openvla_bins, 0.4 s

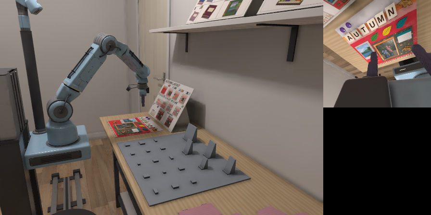R -124 -38 1503, 0 96 27, 13 27 -95, 72. Base. Camera 541, 0 -96 -28

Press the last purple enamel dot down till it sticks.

done
